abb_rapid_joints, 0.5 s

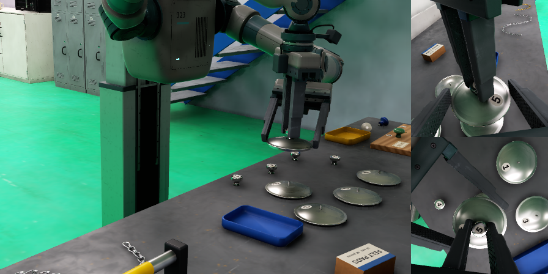R joints -55 147 38 85 124 -66 159, 678 -320 134, 0 0 -100, 79 -61 0, 25. L joints 71 0 -75 79 -118 41 7, 677 -317 116, 29 -81 -50, -94 -34 0, 97. Torso joints 654. Camera 1195 -1265 413, -60 76 -27, 78 63 4
T_ROB_R: MoveAbsJ [-55.4,146.7,38.5,85.3,123.6,-65.5,158.8], vmax, fine, tool0;
T_ROB_R: g_MoveTo 25.0;
T_ROB_L: MoveAbsJ [71.2,-0.1,-74.7,79.0,-117.6,40.6,6.5], vmax, fine, tool0;
T_ROB_L: g_MoveTo 97.3;
Set_torso [653.7];

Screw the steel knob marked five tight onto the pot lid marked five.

T_ROB_R: MoveAbsJ [-58.5,143.8,45.4,85.3,118.5,-69.6,118.0], vmax, fine, tool0;
T_ROB_R: g_MoveTo 35.0;
T_ROB_L: MoveAbsJ [71.2,-0.1,-74.7,79.1,-117.9,40.5,6.6], vmax, fine, tool0;
T_ROB_L: g_MoveTo 87.7;
